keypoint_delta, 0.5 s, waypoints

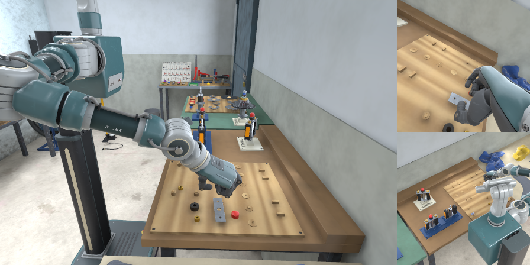R 56 382 511, -1 96 27, 100 1 3, 19, tips 17 23 107, 17 71 107, 6 43 75, -10 40 66, -21 39 60. Base. Camera 440, 0 38 92, 100 -1 0

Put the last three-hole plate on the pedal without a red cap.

R501538480501500502501499502t500500500i500499500m500500500r500501500l501500500 B500500500
